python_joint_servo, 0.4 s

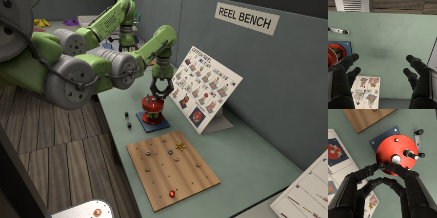R joints -39 36 29 35 137 124 20, 529 163 132, -1 0 -100, -90 43 0, 13, tips 19 -14 146, 18 14 146, -18 6 144, -18 -6 144. L joints 29 -16 86 45 114 155 -5, 446 401 203, 0 0 -100, -1 100 0, 108, tips 18 62 147, 18 -62 146, -18 -62 147, -18 62 147. Torso joints 776. Base. Camera 191 -527 588, 38 73 -57, 90 -42 6
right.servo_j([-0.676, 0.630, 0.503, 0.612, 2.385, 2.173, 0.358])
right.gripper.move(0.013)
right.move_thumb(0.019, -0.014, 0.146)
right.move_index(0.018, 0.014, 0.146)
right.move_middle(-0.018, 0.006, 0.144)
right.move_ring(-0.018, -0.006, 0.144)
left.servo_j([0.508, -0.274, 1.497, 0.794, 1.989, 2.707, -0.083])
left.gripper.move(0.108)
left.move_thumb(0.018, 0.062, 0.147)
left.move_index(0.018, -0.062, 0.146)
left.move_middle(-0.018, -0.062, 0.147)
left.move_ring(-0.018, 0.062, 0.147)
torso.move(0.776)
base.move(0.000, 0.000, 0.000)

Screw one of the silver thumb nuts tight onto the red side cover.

right.servo_j([-0.666, 0.651, 0.449, 0.652, 2.374, 2.185, 0.676])
right.gripper.move(0.000)
right.move_thumb(0.018, -0.006, 0.143)
right.move_index(0.018, 0.001, 0.141)
right.move_middle(-0.018, 0.001, 0.142)
right.move_ring(-0.018, -0.001, 0.141)
left.servo_j([0.507, -0.273, 1.496, 0.793, 1.989, 2.707, -0.083])
left.move_thumb(0.019, 0.063, 0.146)
left.move_index(0.018, -0.062, 0.147)
